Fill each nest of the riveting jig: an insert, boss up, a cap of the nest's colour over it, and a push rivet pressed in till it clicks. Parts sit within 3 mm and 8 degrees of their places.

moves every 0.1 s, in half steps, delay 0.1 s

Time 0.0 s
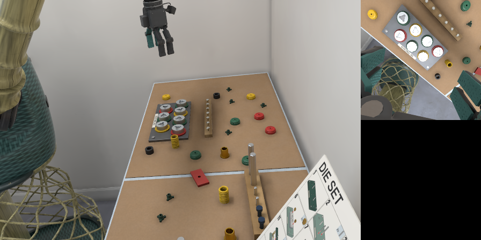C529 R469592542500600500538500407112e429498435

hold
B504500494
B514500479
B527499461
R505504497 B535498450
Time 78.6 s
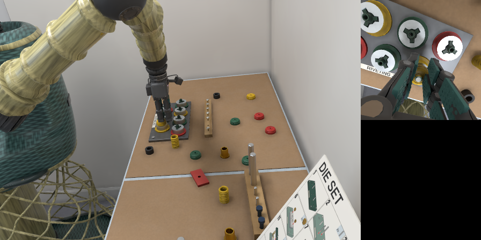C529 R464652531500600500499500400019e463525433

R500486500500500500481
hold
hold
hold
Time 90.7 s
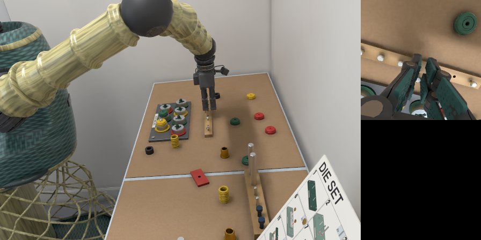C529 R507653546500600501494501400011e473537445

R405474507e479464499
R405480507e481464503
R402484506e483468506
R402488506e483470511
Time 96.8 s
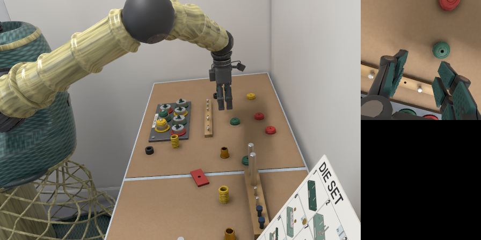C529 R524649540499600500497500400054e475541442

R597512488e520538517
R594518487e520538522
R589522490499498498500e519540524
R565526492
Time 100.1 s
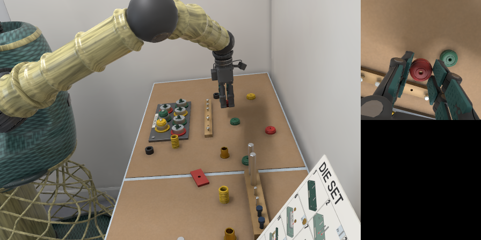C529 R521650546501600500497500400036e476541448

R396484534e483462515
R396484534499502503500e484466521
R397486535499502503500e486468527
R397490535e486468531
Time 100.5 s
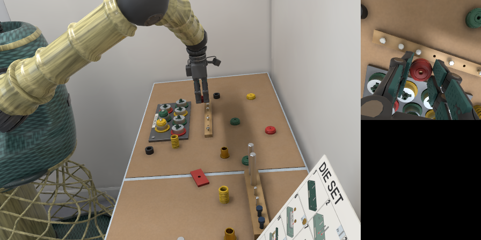C529 R498646554501600500496500400036e472532451

R395496536501502502500e487470538
R397504535e488474544
R401512534e489480550
R418522527e494490547
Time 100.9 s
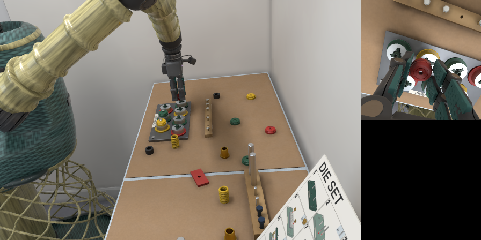C529 R475645562501600500495500400036e469525460

R446532518501502502500e503504541
R474530511e506508526
R490516503e505508511
R496502500500500500500e503504501
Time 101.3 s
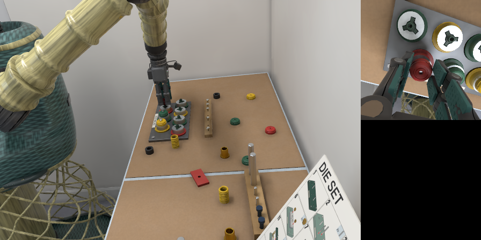C529 R463651566500600500494500400036e468524469

R500498500
hold
hold
hold
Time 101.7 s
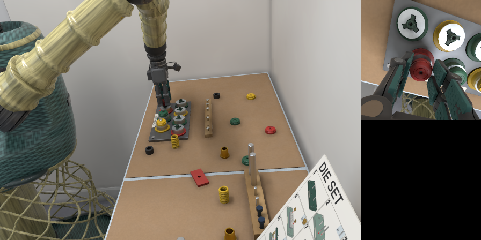C529 R462651566500600500494500400036e469524469

R498502501
R499504503
R501508502
R500510500
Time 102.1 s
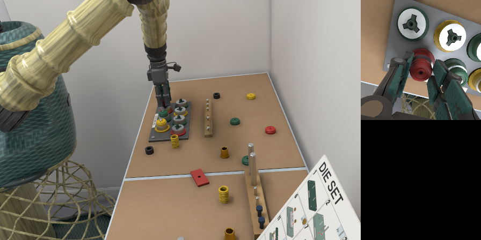C529 R462652567500600500494500400036e469525469

R500510500
R500510500
R500512500
R500510500
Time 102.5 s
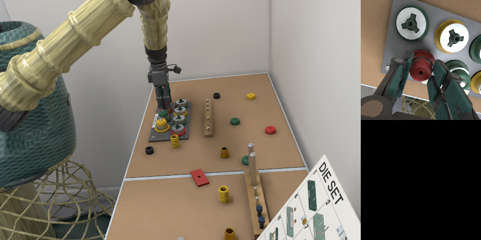C529 R462654566500600500494500400036e469525470

hold
hold
R500502500500500500512
hold
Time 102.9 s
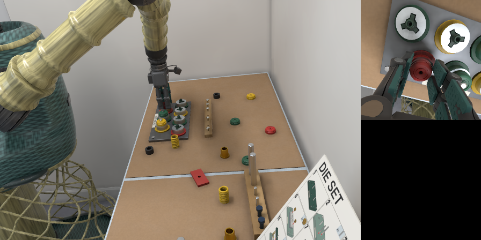C529 R462655566500600500494500400036e469526471

hold
hold
R498496501
R498482501
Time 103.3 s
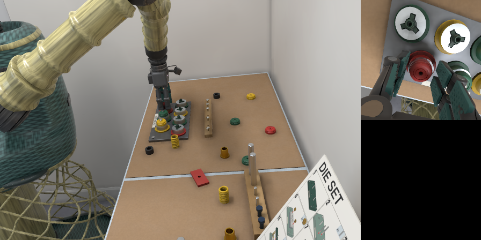C529 R462655566500600500494500400048e469526471

R509468500500500500497e496492482
R539468498e502504472
R571478498500498500490e508516471
R591490499e515526477
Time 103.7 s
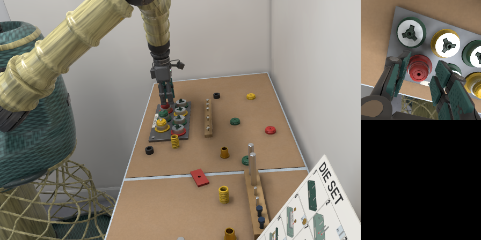C529 R468649566500600500494500400041e469525467

R602498499500498500493e518532482
R604504498500496500500e519534488
R604508498e521538492
R602514499501498497500e521540498
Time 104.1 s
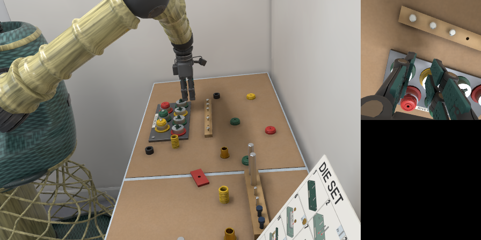C529 R491649566499600500497500400028e473532463

R596518499501498497500e520538504
R573520499499498498500e515532508
R545520500499498498500
R521512501
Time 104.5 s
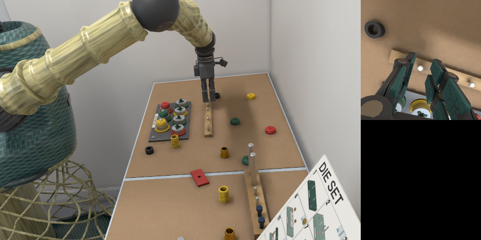C529 R508652565499600500498500400028e477540463

R504504500
hold
hold
R500510500500500500493
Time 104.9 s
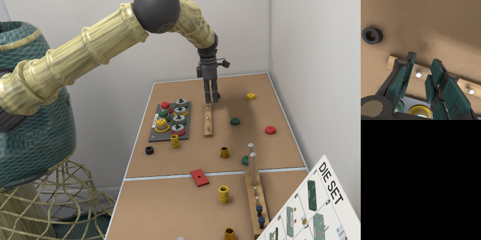C529 R511654565500600500498500400028e478542464

R499518498
R497520499
R498514501
R498508501
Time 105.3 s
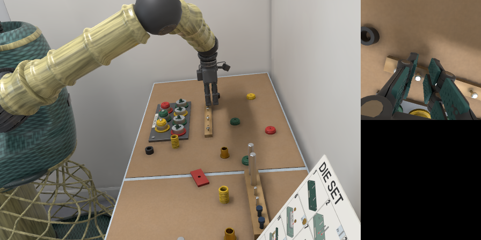C529 R510658565500600500498500400021e478543464

hold
R500500500
R500500500500500500479
hold
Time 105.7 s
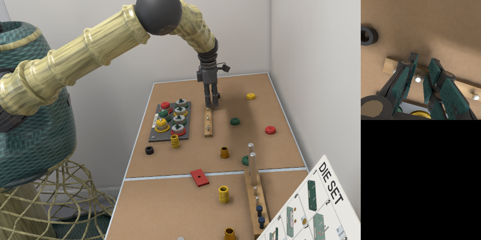C529 R510658565500600500498500400021e478543465

hold
hold
R500498500
R500494500
R500488500e499500494
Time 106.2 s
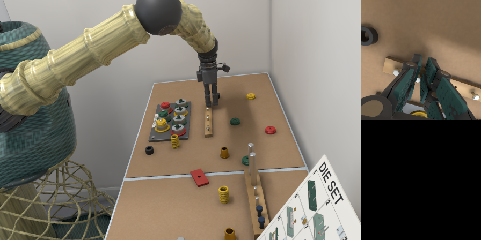C529 R510658565500600500498500400011e478543465

R500482500e498496492
R494476501e495488494
R470466502e488474493
R441462502e482464491
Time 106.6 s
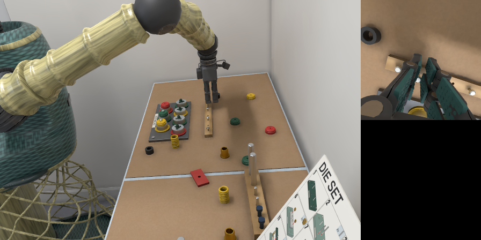C529 R510655565500600500498500400011e478542463

R420466501e480458492
R410474502e480458496
R403480503e479460502
R403484503e479464503
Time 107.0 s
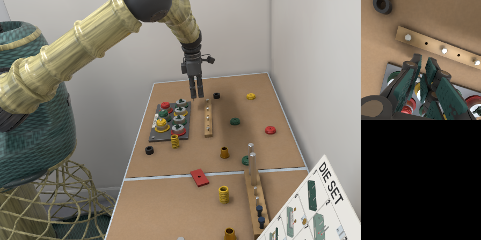C529 R494647565501600500498500400011e473533462

R403486503e481468507
R408492503e483472511
R429502502e488482512
R453510501e495492512
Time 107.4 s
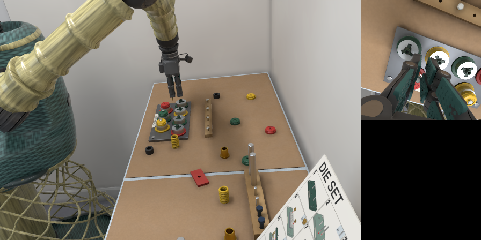C529 R473645566501600500498500400011e469525464

R479508502e501500506
R494504501
hold
hold
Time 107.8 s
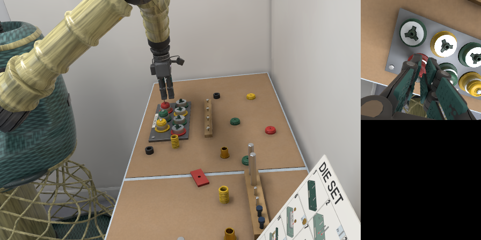C529 R467646566500600500498500400011e468524465

hold
R501502502
R501504502
R501508502
R500510500
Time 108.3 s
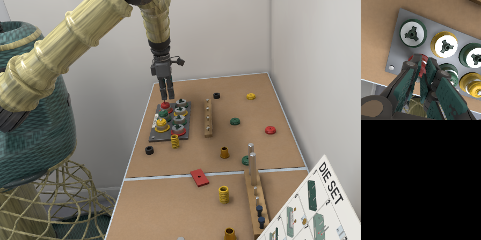C529 R467647566500600500498500400011e468524466

R500510500
R500510500
R500510500
R498510501
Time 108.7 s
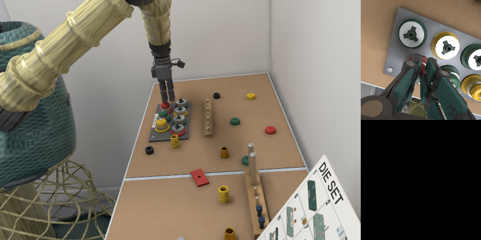C529 R467649566500600500498500400011e469525467

R498510501
R500510500
hold
hold
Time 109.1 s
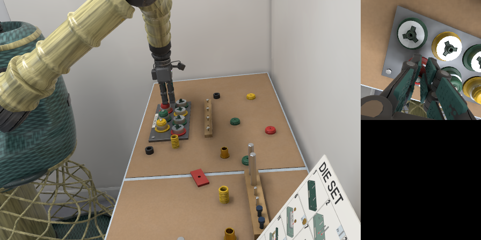C529 R467651566500600500498500400011e469526468

hold
R500500500500500500510
R500500500500500500508
hold
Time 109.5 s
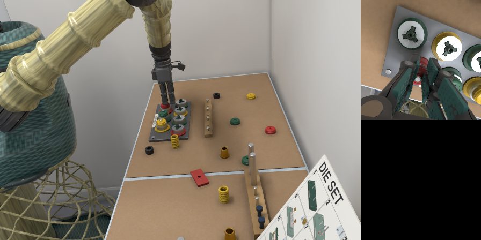C529 R467651566500600500498500400021e469526468

hold
hold
R498494501e501502497
R498486501500500500481e499498494
R500488500e497496495
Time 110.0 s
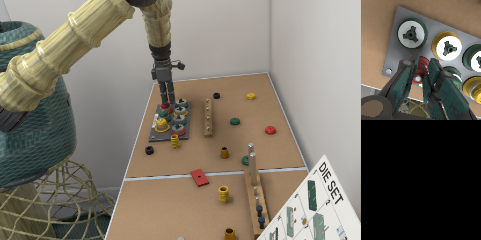C529 R467651566500600500498500400015e469526467

Re499498498
hold
hold
R500504500
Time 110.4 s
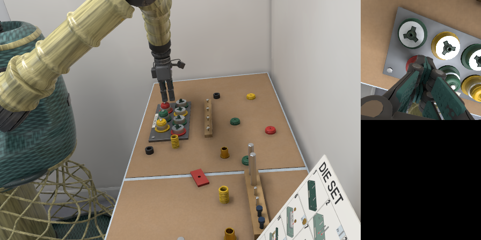C529 R467650566500600500498500400000e469525467

R500510500
R498516501
R498516501
R500520500
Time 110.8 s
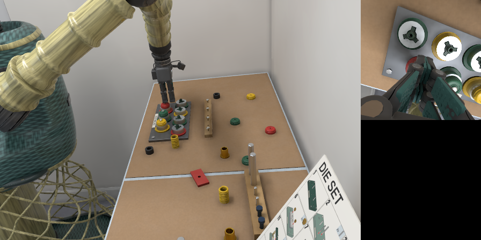C529 R467651566500600500498500400000e469526467

R500524500
R500524500e506512508
Re506512508
hold
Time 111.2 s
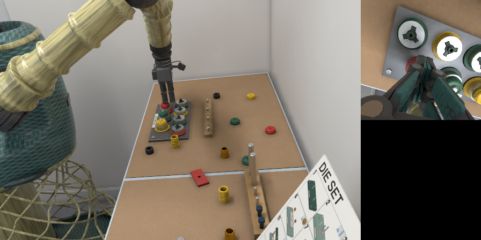C529 R467651566499600500499500400000e470527467

hold
R500506500
R504490496499500498507
R531480482e496496473
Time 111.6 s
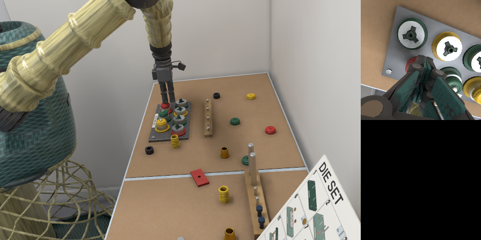C529 R467651566499600500498500400000e470527467

R559480466499500498521e503508452
R580492454e507518443
R591500450500498500523e509524442
R591506450e509526446
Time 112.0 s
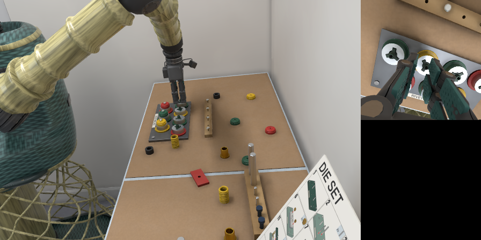C529 R481648558500600500499500400024e470528458

R591506450500500500521e507526452
R590508451e507526456
R591512450499498498500e509528460
R591514450e509530464
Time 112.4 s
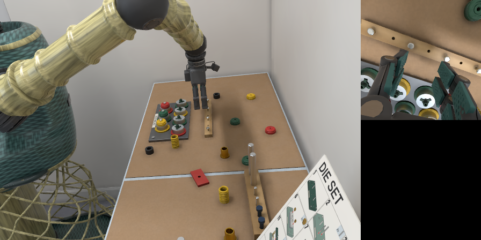C529 R501650547499600500499500400054e472534447

R590514451e507530470
R588518452e509534473
R584518454
R565522464
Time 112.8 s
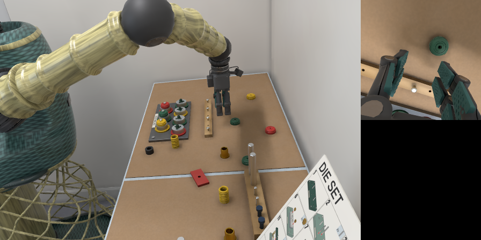C529 R521653536499600500500500400054e474542439

R542520477
R520512490
hold
hold
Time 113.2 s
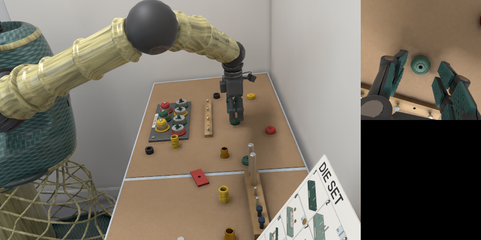C529 R529657531500600500500500400054e476546438

R499498503
R501500502500498500500
hold
R498506501
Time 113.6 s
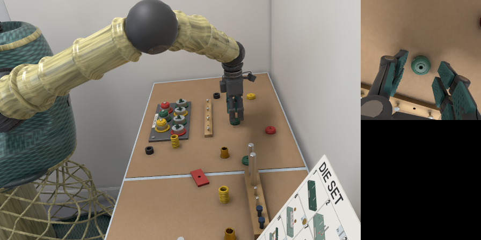C529 R530657531500600500501500400054e476546438

R497520499
R497528499e506516499
R498526501e506518499
R500516500
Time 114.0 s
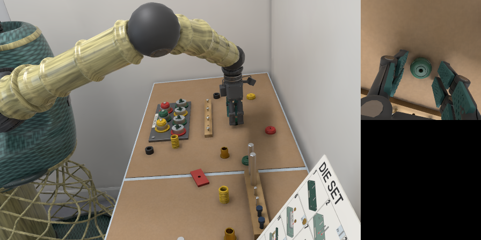C529 R529661531500600500501500400054e477548438

hold
R498500501
R498500501500500500476
hold
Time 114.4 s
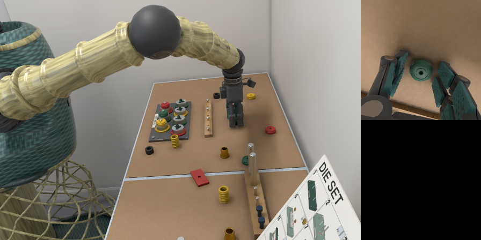C529 R529663531500600500501500400054e477549439

hold
hold
R500498500
R500488500500500500494
R496476504
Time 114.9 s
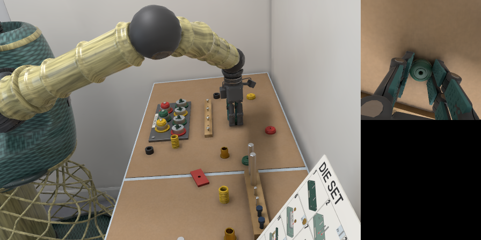C529 R529663531500600500501500400035e477549439

R475466521500502500500
R452462539e492470515
R437464553499502498500e492468524
R429470560500502500500e494468532
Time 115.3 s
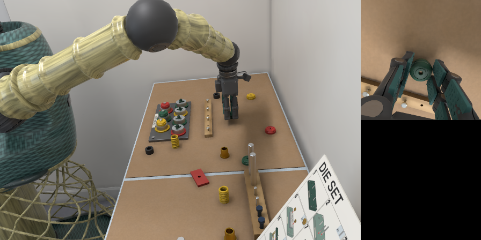C529 R524656535500600500500500400034e476544440

R426472563501502502500e493468539
R425476564501504502500e494470543
R423480565e494472547
R423480565500502500500e494472550
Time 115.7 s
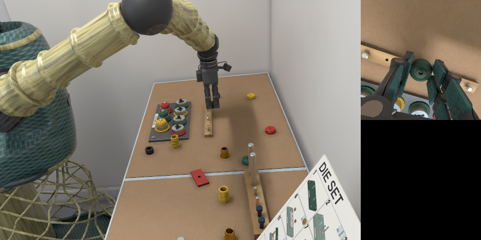C529 R508650549500600500498500400034e474537449

R423486565500504500500e493476553
R425490564501504502500e493478557
R425498564501502502500e494484561
R429506560e496490560
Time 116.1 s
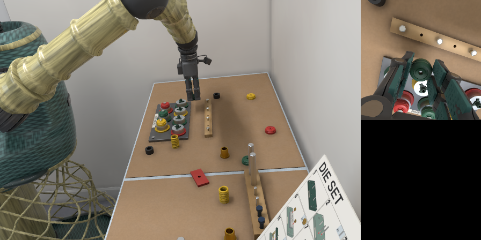C529 R491647564501600500495500400034e472531461

R448520544500502500500e500500549
R470526526e503506532
R487518511e504508513
R496506502501500502500e503502501
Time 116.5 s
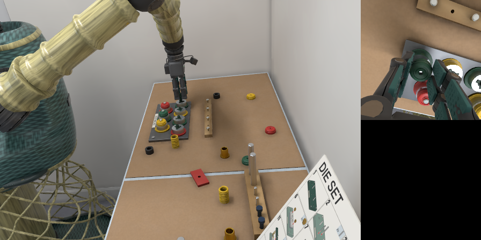C529 R479651574501600500494500400034e472530472

hold
hold
hold
R503500501
R503502501
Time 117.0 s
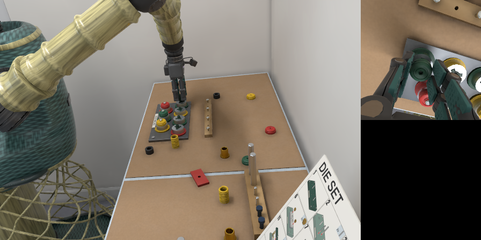C529 R479651574500600500494500400034e472530473

R500508500
R498510501
R498510501
R500510500
